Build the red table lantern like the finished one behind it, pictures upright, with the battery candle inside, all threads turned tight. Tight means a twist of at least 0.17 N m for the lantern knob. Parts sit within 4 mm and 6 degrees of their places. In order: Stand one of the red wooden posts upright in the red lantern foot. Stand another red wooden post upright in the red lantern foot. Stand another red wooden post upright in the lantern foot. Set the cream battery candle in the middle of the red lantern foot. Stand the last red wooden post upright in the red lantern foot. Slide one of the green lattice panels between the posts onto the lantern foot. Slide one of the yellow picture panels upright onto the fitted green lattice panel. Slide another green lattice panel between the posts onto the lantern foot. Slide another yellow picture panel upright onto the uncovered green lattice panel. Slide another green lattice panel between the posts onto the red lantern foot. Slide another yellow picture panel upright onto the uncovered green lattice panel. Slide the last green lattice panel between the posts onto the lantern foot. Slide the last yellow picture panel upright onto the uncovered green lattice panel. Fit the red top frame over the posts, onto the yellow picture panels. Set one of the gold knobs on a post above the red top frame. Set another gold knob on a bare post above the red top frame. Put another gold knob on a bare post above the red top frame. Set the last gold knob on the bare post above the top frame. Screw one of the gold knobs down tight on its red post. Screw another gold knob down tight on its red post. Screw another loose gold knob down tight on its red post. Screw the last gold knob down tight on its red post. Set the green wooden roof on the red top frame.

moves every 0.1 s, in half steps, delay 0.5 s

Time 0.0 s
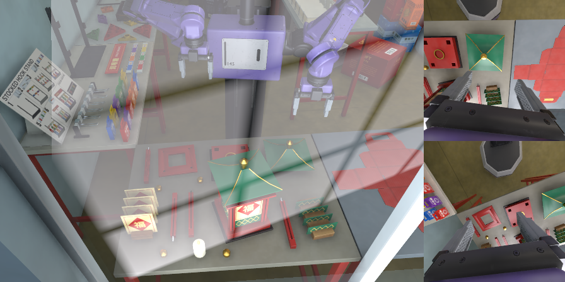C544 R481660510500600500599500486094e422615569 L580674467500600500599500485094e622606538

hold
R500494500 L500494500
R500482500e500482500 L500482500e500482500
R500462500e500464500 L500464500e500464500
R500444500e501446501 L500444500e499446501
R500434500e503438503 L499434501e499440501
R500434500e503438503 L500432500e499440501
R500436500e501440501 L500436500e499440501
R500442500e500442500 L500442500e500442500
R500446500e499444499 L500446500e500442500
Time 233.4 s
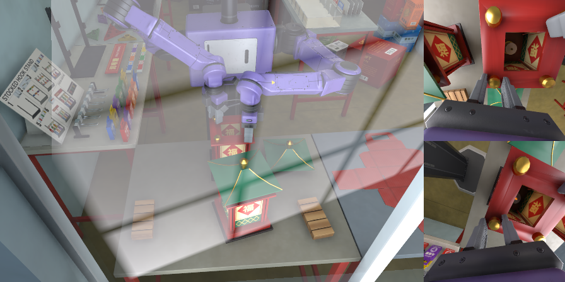C544 R498690482500600500562500421034e429589496 L526691456500600500509500600033e606646479

R500500500500346500500 L500500500499346501500
R500500500500348500500e475564474 L500498500501346501500e496450504
R500500500499348499500 L500498500500346500500
R500500500500348500500e480562478 L500498500500346500500e492450509
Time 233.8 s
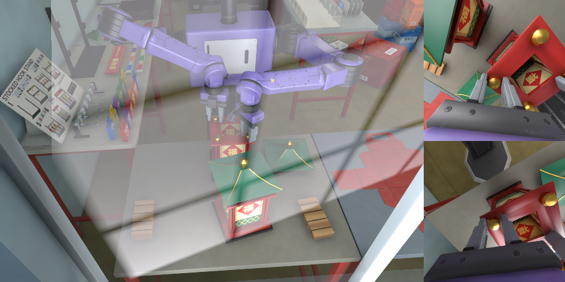C544 R498690482500600500599500486034e423598491 L526691456500600500437501578033e607639480

R500500500500346500500 L500500500500346500500
R500500500500346500500e487560482 L500500500500346500500e490446510
R500500500500346500500 L500500500500346500500
R500500500500346500500e490558485 L500498500500346500500e485446513
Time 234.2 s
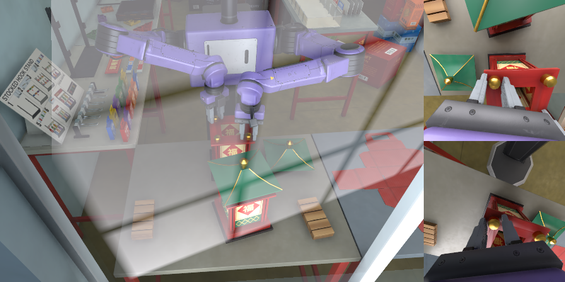C544 R498690482500600500577500564034e418608486 L526691456500600500400500506033e607631481

R500500500500346500500 L500498500500346500500
R500502500500346500500e493558487 L500498500500348500500e479446516
R500500500500354500500 L500500500500354500500
R500500500499392499500 L500500500500392500500
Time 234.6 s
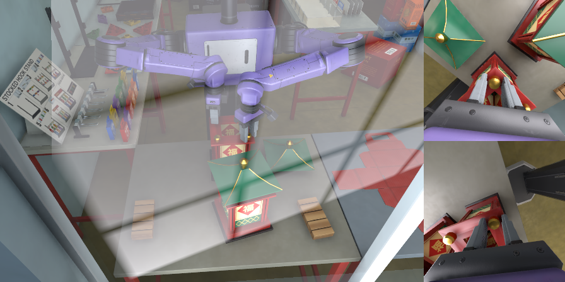C544 R498690482500600500505500600034e416617483 L526691456500600500428500430033e605622482

R500500500499446499466 L500500500500444500467
R500500500500522500500e499496501 L500498500500520500500e507512496
R500500500500584500500 L501500501500584500500
R500500500500626500500e504460507 L501500501500628500500e525554482
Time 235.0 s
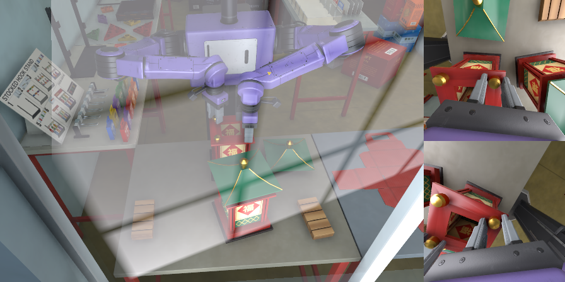C544 R498690482500600500430500571034e414626480 L526691456500600500503500400033e602613484

R500500500500646500500 L501500501500648500500
R500500500500652500500e507448513 L500500500500652500500e524562484
R500500500500654500500 L500500500500654500500
R500500500500654500500e512446514 L500500500500654500500e518562487
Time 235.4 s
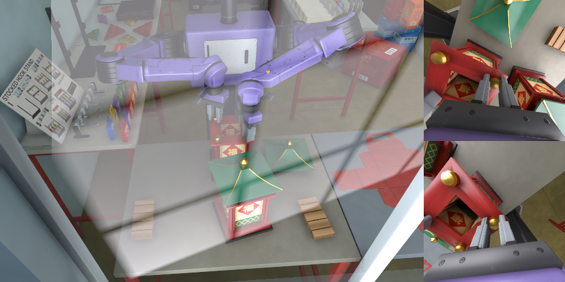C544 R498690482500600500414500550023e414630480 L526691456500600500529500404023e600608486

R500500500500654500500 L500500500500654500500
R500500500500654500500e515446517 L500500500500654500500e511558488
R500500500500654500500 L500500500501654499500
R500500500500654500500e519446521 L500500500501654499500e508558491
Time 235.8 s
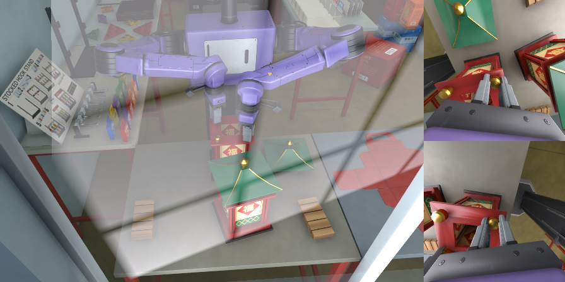C544 R498690482500600500472500596023e414623481 L526691456500600499454500411023e603616483

R501500501500654500500 L500500500501654499500
R501500501500654500500e523442525 L500500500500652500500e506558494
R501500501500654500500 L500500500500652500500
R500500500500654500500e529440530 L501500501500654500500e501558496
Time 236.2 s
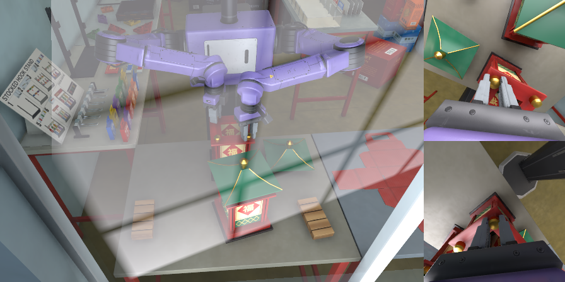C544 R498691482500600500552500585023e416614484 L526691456500600499404500474023e606625481

R500500500500654500500 L501500501500654500500
R500500500500654500500e538438539 L501500501500654500500e499558499
R500500500500646500500 L500500500500646500500
R500500500500608500500 L500500500500608500500
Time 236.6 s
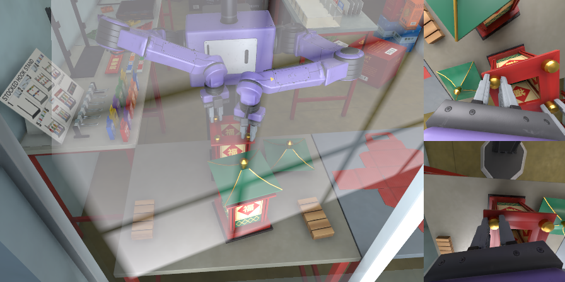C544 R498691482500600500598500519023e420605487 L526691456500600500415500553023e607634480

hold
hold
R500500500500508500500 L500500500501508499500
hold
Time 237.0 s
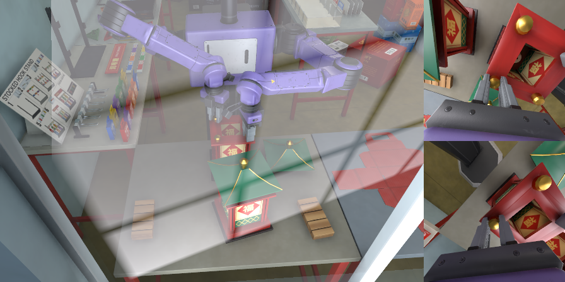C544 R498691482500600500580500440023e425595493 L526691456500600499482501598023e607642480

hold
hold
R501500501500454500510 L500500500500454500510e503488500
R501500501500406500500 L500500500500408500500
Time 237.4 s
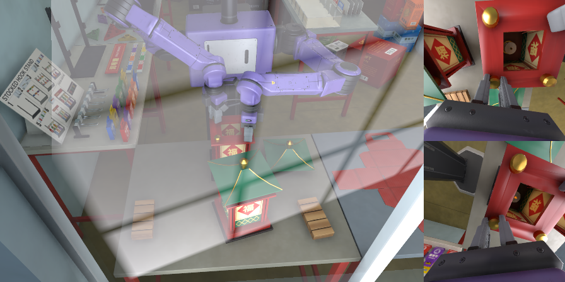C544 R498691482500600500553500415023e429589497 L526691456500600499519501598023e606647479

R500500500500366500500 L500500500501368501500e504458501
R499500499500352500500 L500498500501352501500
R499500499500348500500e464560460 L500500500499348501500e504450504
R500500500500348500500 L501500501500346500500
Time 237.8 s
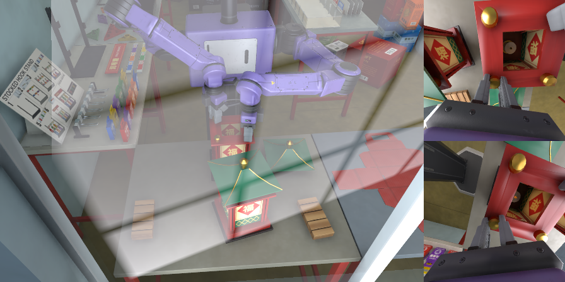C544 R498691482500600500553500415023e429589497 L526691456500600500519500598023e606647479

R500500500500348500500e467568468 L501500501500346500500e500450503
R500500500500348500500 L500498500500346500500
R500500500500346500500e474564472 L500498500500346500500e496448504
R500500500500346500500 L499498499500346500500
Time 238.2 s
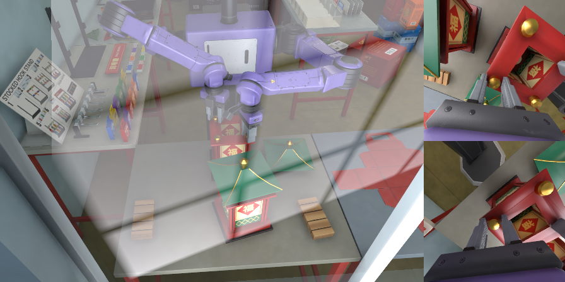C544 R498691482500600500594500466033e425595493 L526691456500600500455500589033e607641480

R500500500500346500500e478562476 L500500500499346501500e493448507
R500500500500346500500 L500500500499346501500
R500502500500346500500e483562481 L501500501500346500500e490448510
R500500500499346499500 L500498500500346500500
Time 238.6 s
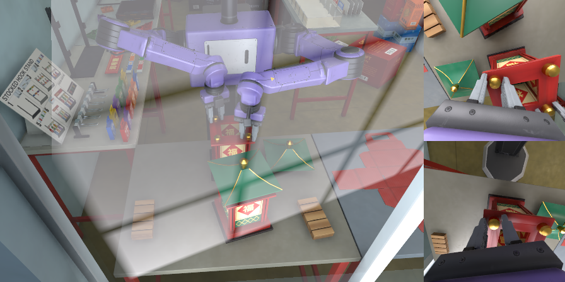C544 R498691482500600500589500546033e420605487 L526691456500600500404500527033e607633480

R500500500500348500500e487560485 L500500500500346500500e483446512
R500500500500348500500 L500500500500346500500
R499500501500346500500 L500500500500346500500e479446516
R500502500500354500500 L500498500500354500500
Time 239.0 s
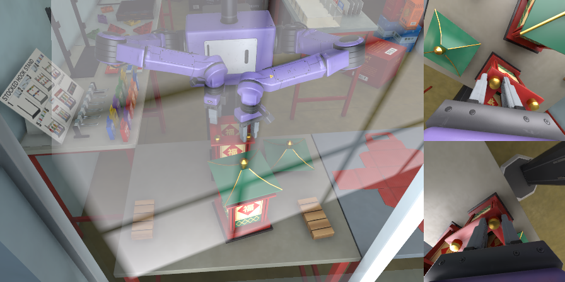C544 R498690482500600500525500597033e416614484 L526691456500600500415500447033e606625482

R500500500500392500500 L500498500500392500500
R500500500500438500500
hold
hold
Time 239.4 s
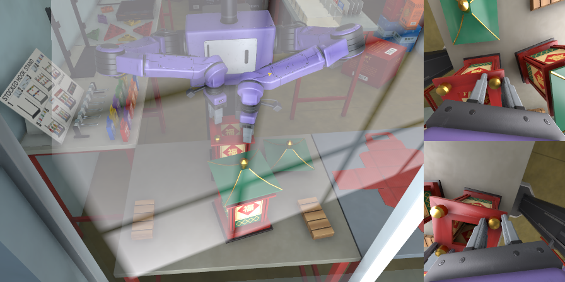C544 R498691482500600500446500584033e415623481 L526691456500600500482500402033e603616483

hold
hold
R500500500500538500467e499494501 L499500501500540500467e513520493
R500500500500576500500 L499500501500582500500
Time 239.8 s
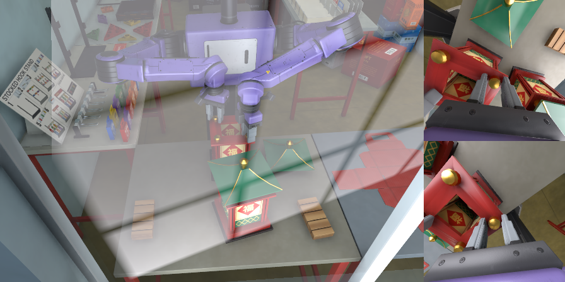C544 R498691482500600500409500542033e414629480 L526691456501600500538500407033e600608486

R500500500500610500500e502468507 L500500500500616500500
R500500500500622500500 L500500500501630501500
R500500500500626500500e504458510 L500500500501634501500e522554485
R500500500500626500500 L500500500500634500500
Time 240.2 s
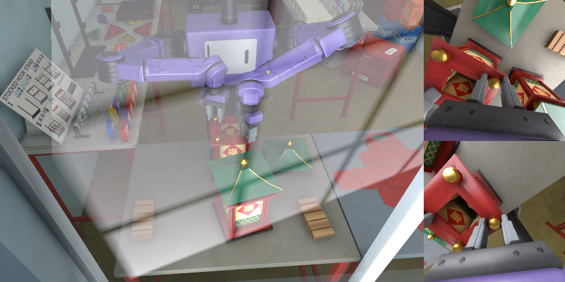C544 R498691482500600500409500541033e414629480 L526691456501600500539500408033e600608486

R500500500500628500500e509456511 L500500500500634500500e518554487
R500500500500624500500 L500500500500632500500
R500500500500608500500 L500500500500614500500
R500500500500588500500e509468508 L500500500500592500500e507536496
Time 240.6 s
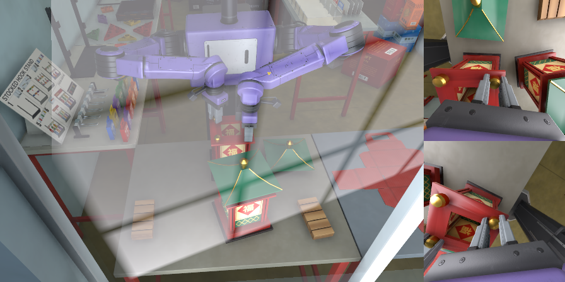C544 R498691482500600500444500583024e414626481 L526691456500600500481500402023e602614484

R500500500500574500500 L501500501500572500500
R500500500500566500500 L501500501500564500500
R500500500500564500500e507478507 L501500501500560500500
R500500500500560500500 L501500501500558500500
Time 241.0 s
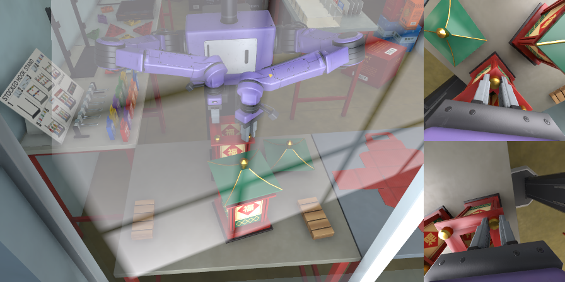C544 R498691482500600500508500600024e415618482 L526691456500600500421500438023e605622482

R500500500500550500500 L501500501500548500500
R500500500500482500500 L500500500500484500500e497496500
hold
hold
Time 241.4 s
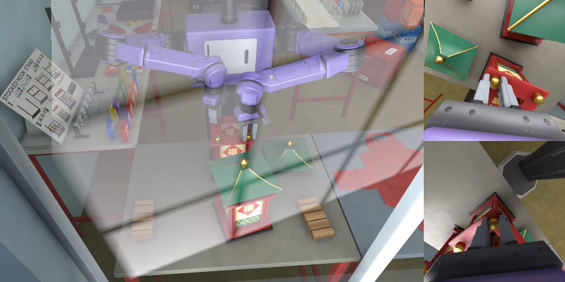C544 R498691482500600500548500588024e416613484 L526691456500600500403500476023e606626481

hold
hold
R501500501500518500500
R501500501500538500500
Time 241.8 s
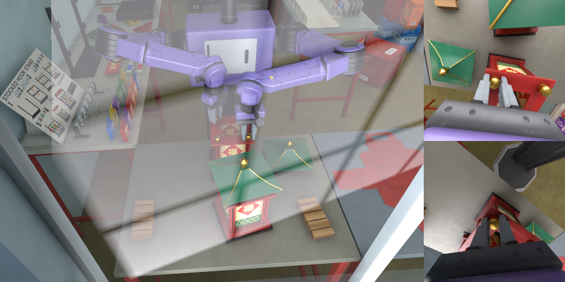C544 R498691482500600500561500579024e417610485 L526691456500600500400500491023e606628481

R501500501500554500500
R501500501500560500500e511476508
R501500501500562500500
R501500501500564500500
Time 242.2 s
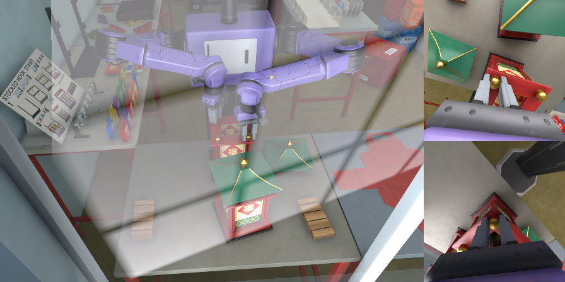C544 R498691482500600500552500585024e417612484 L526691456500600500402500481023e606627481

R501500501500564500500e511476508
R501500501500562500500
R500500500500498500500
hold
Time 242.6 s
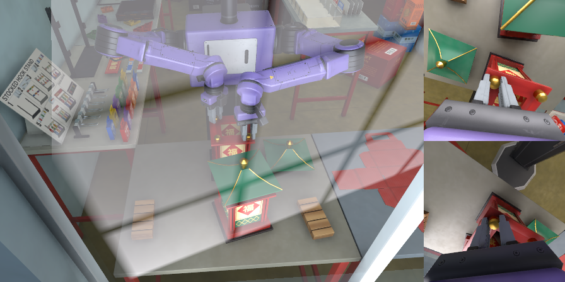C544 R498691482500600500573500569024e418609486 L526691456500600500402500481023e606627481

hold
hold
hold
R501500501500526500504 L501500501500528500504
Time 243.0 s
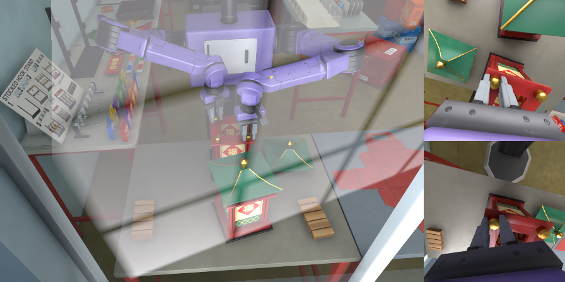C544 R498691482500600499591500542024e419605487 L526691456500600500402500480023e606627481

R501500501500556500500e510480510 L501500501500558500500
R501500501501582501500 L501500501500582500500
R501498501500592500500 L501500501500592500500e504536496
R501498501500594500500 L503500500500596500500
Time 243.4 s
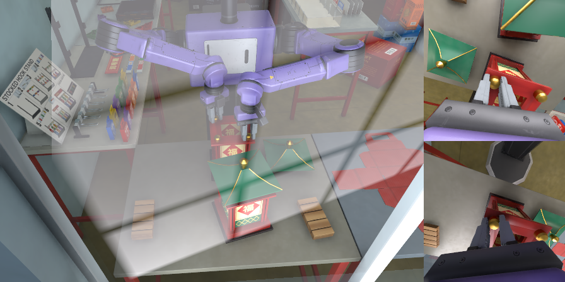C544 R498691482500600500585500552024e419606487 L526691456500600500402500480023e606627481

R501498501500590500500e517464519 L503500500500592500504
R501498501500568500500 L503500500500568500500
R501498501500540500512 L503500500500540500511
hold
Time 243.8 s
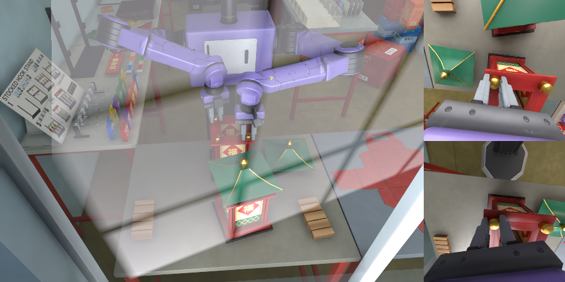C544 R498691482500600500596500527025e420603488 L526691456500600500400500508023e606629481

L500500500
R500500500
hold
hold
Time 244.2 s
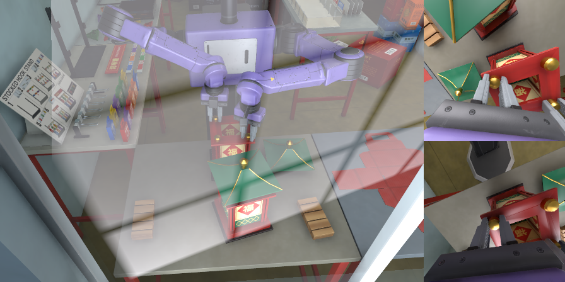C544 R498691482500600500599500483024e423598491 L526691456500600500414500551035e607634480

R500498500 L500498500
R500488500 L500486500
R500472500 L500472500
R497458497 L503456503500496500500
R491450489 L509450505500488500500e510470510
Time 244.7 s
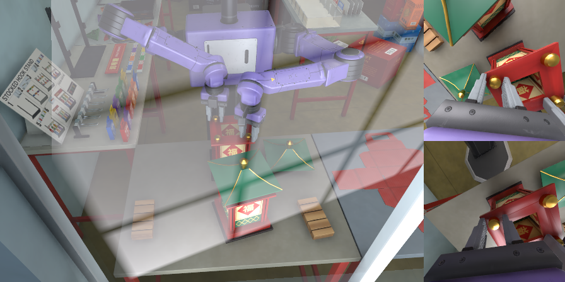C544 R498691482500600500598500479036e424597491 L526691456500600500416500554036e607635480

R472456465e459506519 L529454511500468500500e526470519
R452466437e445522517 L550466520500446500500
R426478407e434538514 L574480527500420500500
R408484385e432544516 L590492533500402500508
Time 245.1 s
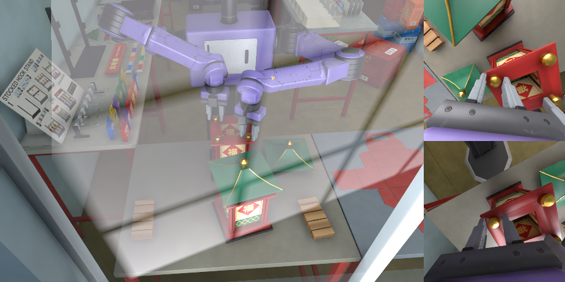C544 R498688482500600500598500479036e423596492 L526689456500600500416500554036e607634480

R398488372e437546514 L600506537500392500500
R394490368e448544508 L603522540500388500500
R391494365e459542502 L603540540503388500500
R390498367e470540496 L600554537503390500500
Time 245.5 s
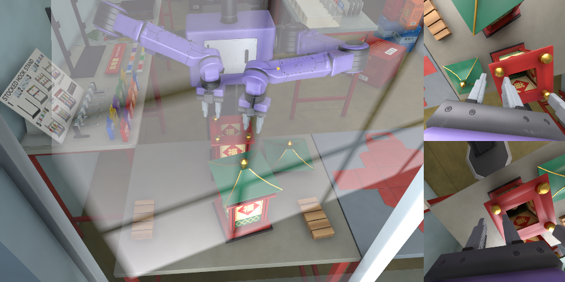C544 R493682476500600500598500479036e418596495 L531682458500600500408500538036e610629483

R395502372 L597566538503394500500
R406504385 L593574536501398499500
R426502410 L584580534501408499500
R448502436 L571584530500422500500
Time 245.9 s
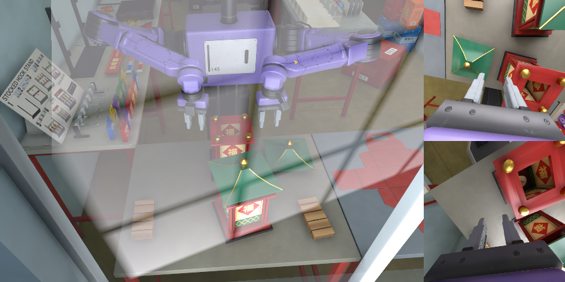C544 R478679457501600500598499479036e408603497 L546683464500600499402500483044e623625493

R471500464 L550576520500446500500
L530564512500468500500
L514546505
L504530501
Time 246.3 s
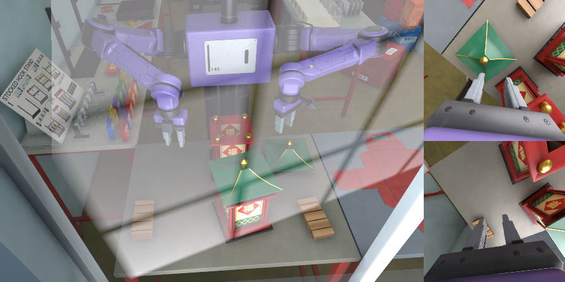C544 R463679437500600501598500479036e404609497 L561693469500600500427500432044e635629506

L501516501
hold
R500500500
L500500500
